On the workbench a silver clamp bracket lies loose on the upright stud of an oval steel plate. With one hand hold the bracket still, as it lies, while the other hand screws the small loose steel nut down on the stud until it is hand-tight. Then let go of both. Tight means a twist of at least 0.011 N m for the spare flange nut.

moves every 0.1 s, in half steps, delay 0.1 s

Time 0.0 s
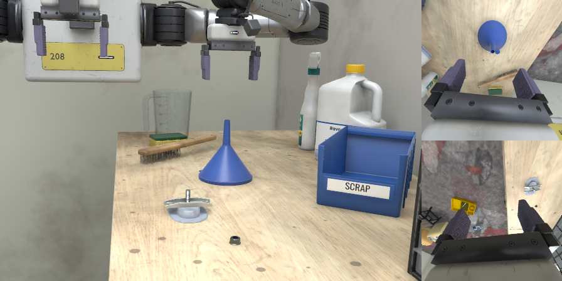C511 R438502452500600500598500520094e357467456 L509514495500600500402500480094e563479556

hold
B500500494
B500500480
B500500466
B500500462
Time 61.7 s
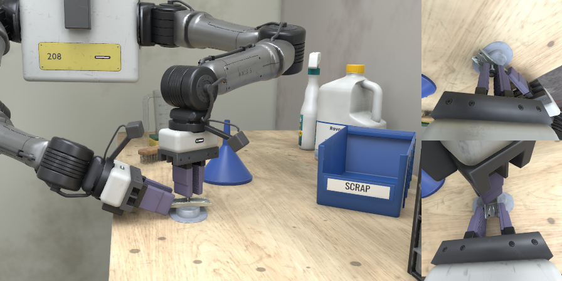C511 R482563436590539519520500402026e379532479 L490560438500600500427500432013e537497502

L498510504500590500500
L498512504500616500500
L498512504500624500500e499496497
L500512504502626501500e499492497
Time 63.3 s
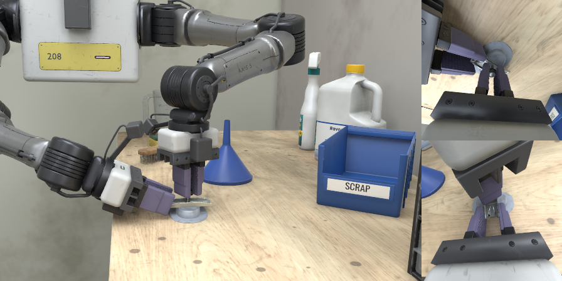C511 R482564436590539519520500402026e379532479 L490560438500600500586500551013e537492501

L501512503500626500500
L499508502500598500500
L500502500500552500500
L500500500
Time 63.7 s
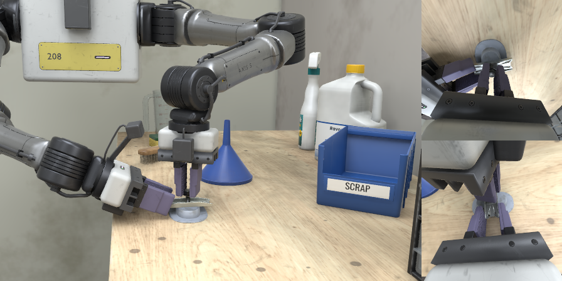C511 R482564436590539519520500402026e379532479 L490560438500600500597500477013e537491501

hold
hold
L501500498500500500510
L501500498500500500506
L500500500
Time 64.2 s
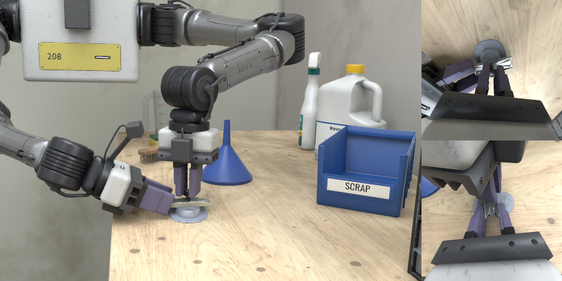C511 R482563436590539519520500402026e378532479 L490560438500600500597500475013e537491501

hold
hold
hold
L500500500500492500500
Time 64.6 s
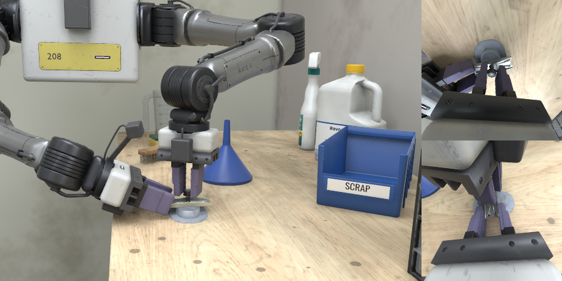C511 R482563436590539519520500402026e378532479 L490560438500600500597500475019e537491501

L500500500500454500500e500496500
L500500500500412500500
L500498500500388500500
L500500500500384500500e500504500
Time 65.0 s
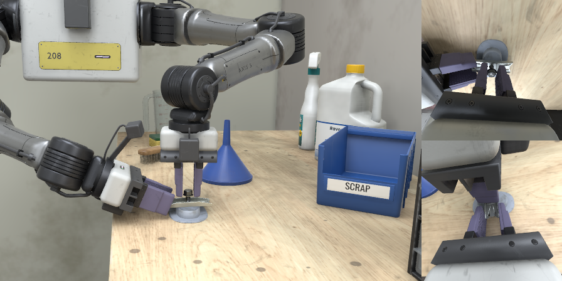C511 R482563436590539519520500402026e379532479 L490560438500600500599500517019e537491501

L500500500501384498500
L500500500500384500500
L500500500500384500500e500502500
L500500500500384500500
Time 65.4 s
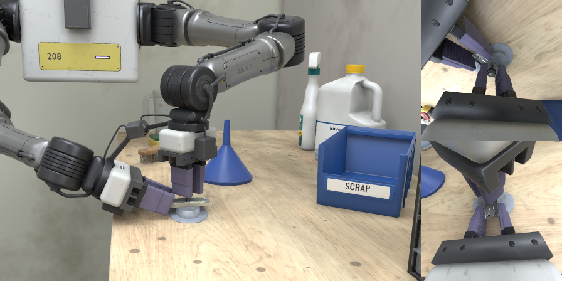C511 R482563436590539519520500402026e379532479 L490560438500600500554500584019e537492501

L501500498500382500500
L500500500500384500500e501504503
L500500500500384500500
L500500500500384500500
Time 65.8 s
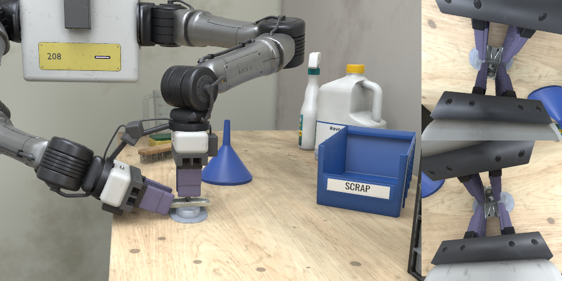C511 R482563436590539519520500402026e378532479 L490560438500600500474500596019e537493501

L500502500500384500500e500504500
L500500500500384500500
L500498500500384500500
L500500500500382500500e501504503
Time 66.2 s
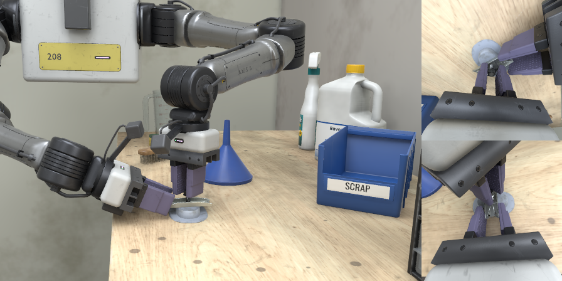C511 R482564436590539519520500402026e378532479 L490560438500600500411500545019e537494501

L500502500500384500500
L498500499500384500500
L500500500500382500500e500502500
L500500500500390500500
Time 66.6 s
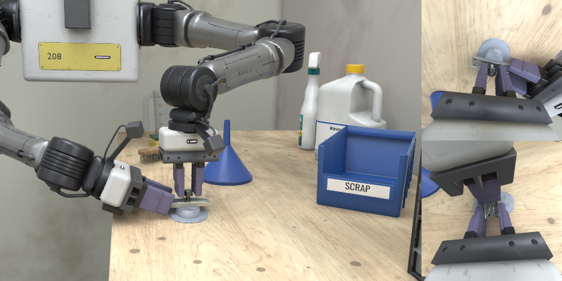C511 R482564436590539519520500402026e379532479 L490560438500600500407500464019e537495502

L500500500500430500500
L500500500500474500500
hold
hold
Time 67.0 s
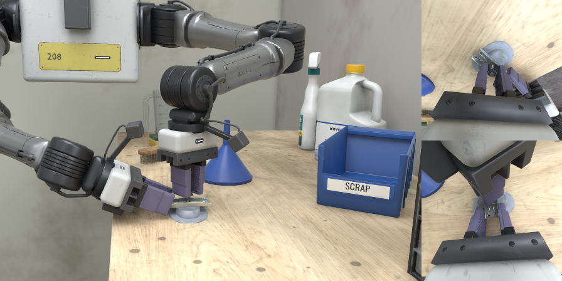C511 R482564436590539519520500402026e378532479 L490560438500600500430500429019e537496502

L500500500500500500495
hold
hold
L500500500500500500495
L500500500500500500496
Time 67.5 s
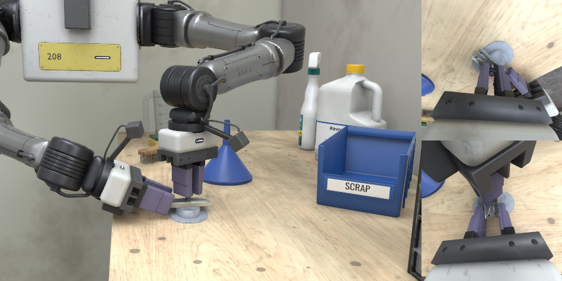C511 R482564436590539519520500402026e378532479 L490560438500600500430500429014e537496502

hold
L500502500500504500496
L501506503500516500500
L500512504500536500500
L500512504500572500500
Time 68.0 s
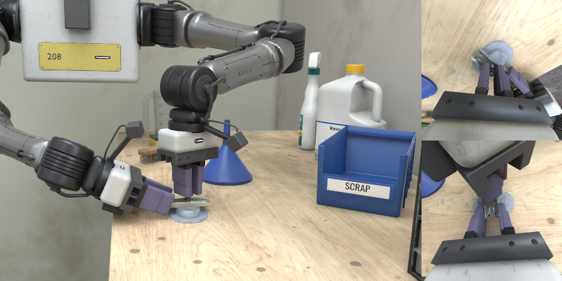C511 R482563436590539519520500402026e378532479 L490560438500600500425500434013e537496502

L500512504500606500500e500500500
L500512504500622500500e499494497
L498512504500626500500e499492497
L498512504501626498500
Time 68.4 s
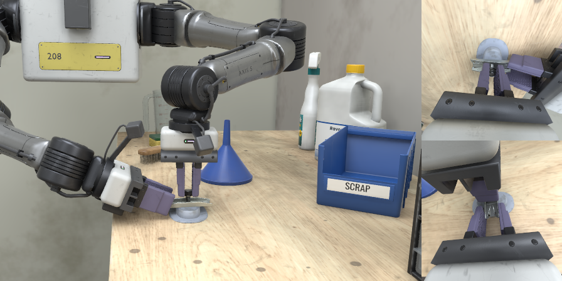C511 R482563436590539519520500402026e379532479 L490560438500600499400500502013e537495502

L498512504501626498500
L498512504502626501500
L498512504502626501500e497498497
L498512504501626498500e497496497
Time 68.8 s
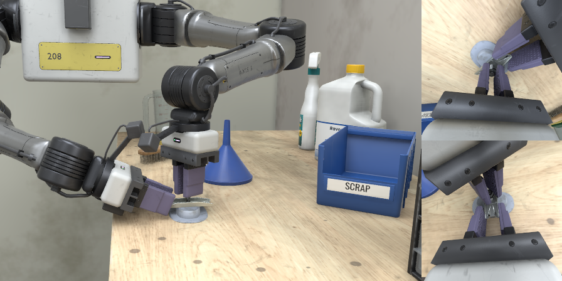C511 R482563436590539519520500402026e379532479 L490560438500600500440500580013e537494502

L498512506501626498500e497498497
L498512506502628501500e497500497
L498512506502626501500e497500497
L498512506500626500500e496498494
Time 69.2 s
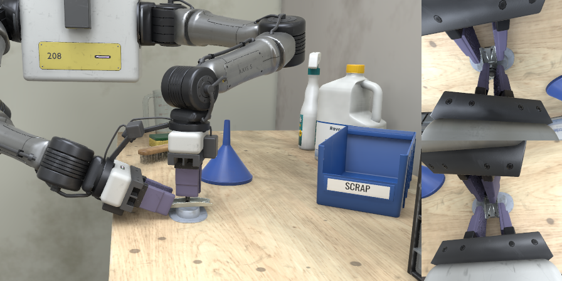C511 R482563436590539519520500402026e379532479 L490560437500600500525500597013e537492501

L498512506501626498500e500498500
L498512506503626499500e497498497
L500512506502626501500e500498500
L500512506502626501500e500498500
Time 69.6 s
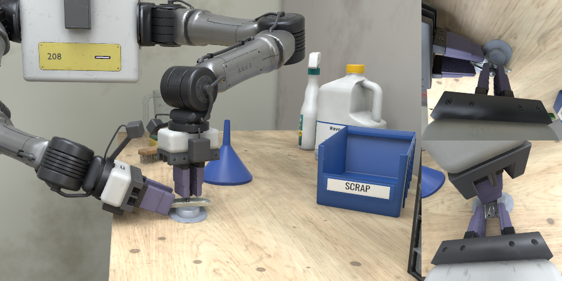C511 R482563436590539519520500402026e379532479 L490560437500600500591500541013e537491501

L500512506501618498500
L500506504501578498500
L501502503
L502502501502506501500
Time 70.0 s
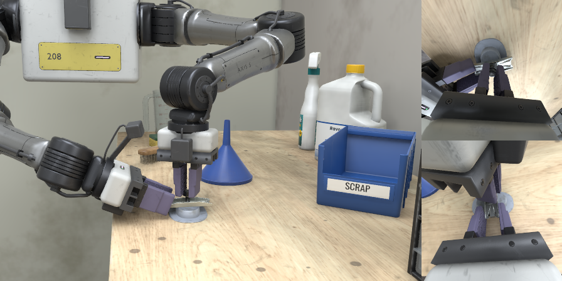C511 R482563436590539519521500402026e379532479 L490560438500600499597500475013e537491501

hold
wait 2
L499502502500500500510
L499502502500500500506
hold
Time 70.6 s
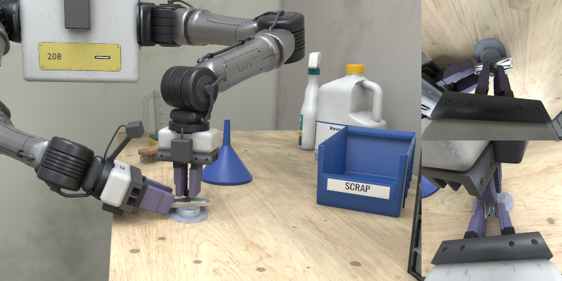C511 R482563436590539519520500402026e379532479 L490560438500600500597500475013e537491501

hold
L500500500500492500500
L501498498500454500500
L501498498500412500500
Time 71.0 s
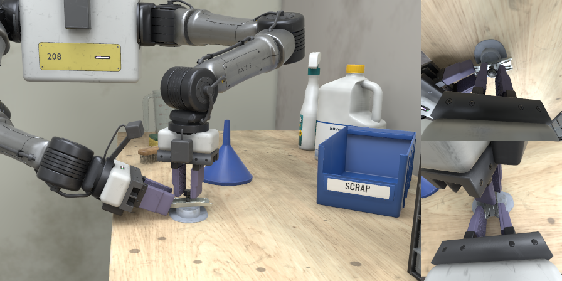C511 R482564436590539519520500402026e378532479 L490561438500600500597500476019e537491501

L500498500500388500500e500500500
L500500500500384500500
L500500500500384500500
L500500500500384500500e500502500
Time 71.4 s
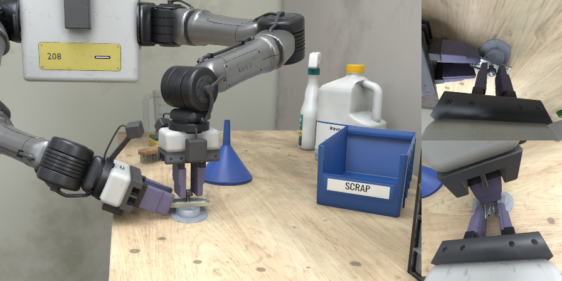C511 R482564436590539519520500402026e379532479 L490560438500600500589500546019e537491501

L500500500500384500500
L500500500500382500500
L500502500500382500500e500502500
L500500500500384500500
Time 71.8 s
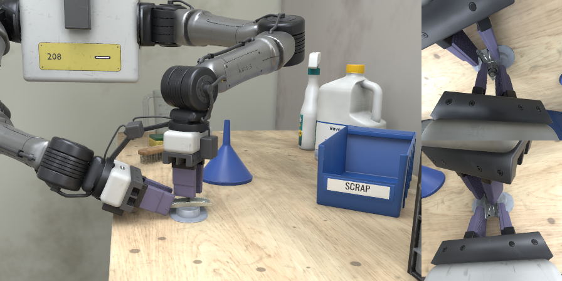C511 R482563436590539519520500402026e378532479 L490560438500600500525500597019e537492501

L500498500500384500500
L500500500500384500500
L500500500500384500500e501504503
L500500500500384500500
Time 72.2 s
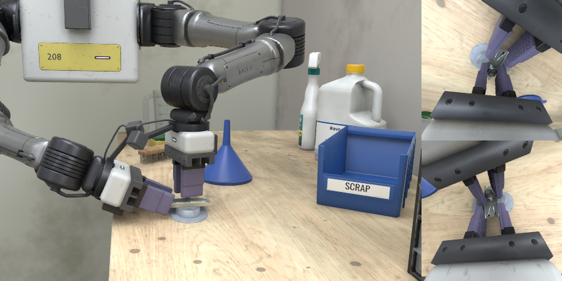C511 R482563436590539519520500402026e378532479 L490560438500600500445500583019e537493501

L500500500500384500500
L500502500500382500500e500502500
L500502500500382500500
L500498500500384500500
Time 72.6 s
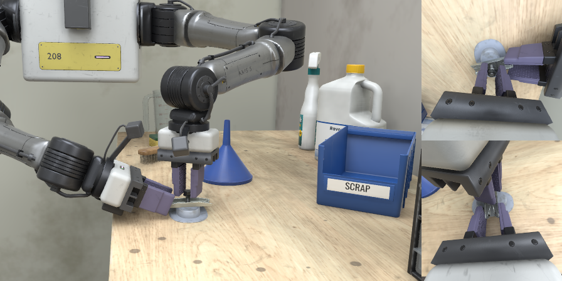C511 R482564436590539519520500402026e379532479 L490560438500600500401500515019e537494502

L500500500500384500500
L500500500500392500500e500500500
L500502500500430500500
L501500498500472500500
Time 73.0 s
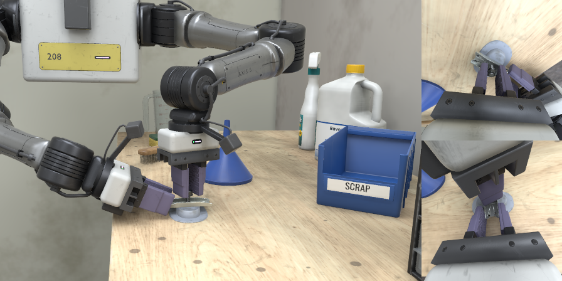C511 R482564436590539519520500402026e378532479 L490560438500600500422500438019e537495502

hold
hold
L499500502500502500495
hold
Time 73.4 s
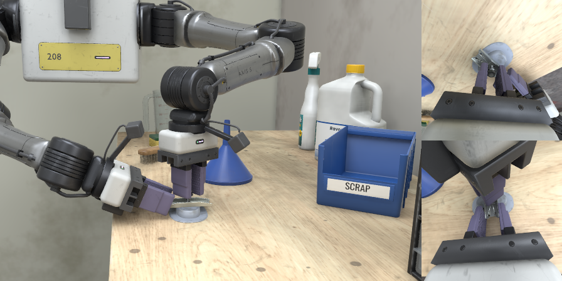C511 R482564436590539519520500402026e378532479 L490560438500600500430500429019e537495502

L500500500
L501500498500500500496
hold
L500500500500500500496
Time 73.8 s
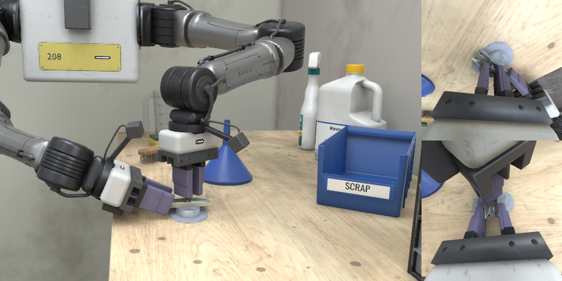C511 R482564436590539519520500402026e378532479 L490560438500600500430500429013e537495502

L499500502500502500505
L499504502500516500500
L498510504500536500500
L498510504500572500500
L498510504500606500500
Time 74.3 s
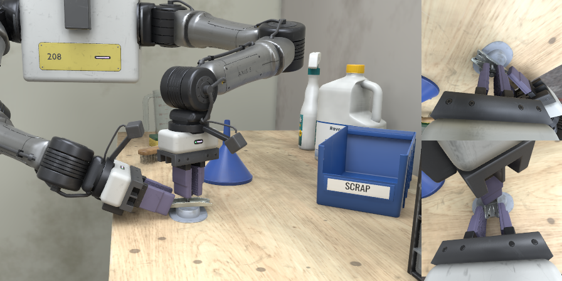C511 R482563436590539519520500402026e378532479 L490560438500600500422500438013e537495502

L498510504500624500500e500498500
L498510504502626501500e499492497
L498510504502626501500e499492497
L498510504500626500500
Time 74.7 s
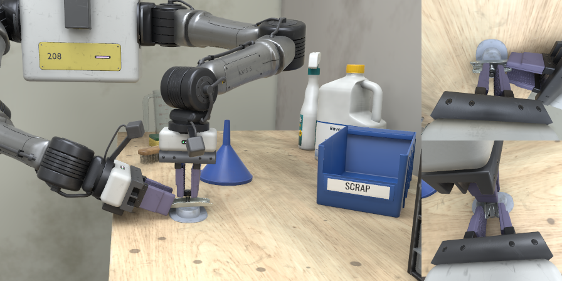C511 R482563436590539519520500402026e379532479 L490561438500600500401500514013e537494502

L498510504500626500500
L500510504503626499500
L500510504503626499500e497496497
L500510504500626500500e499494497
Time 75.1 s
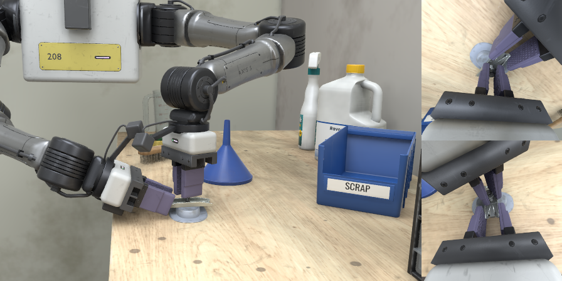C511 R482563436590539519520500402026e378532479 L490561438500600500449500586013e537493501

L498510504500626500500e500496500
L498510504501626498500e497498497
L498510504501626498500e497498497
L500510504502626501500e500500500
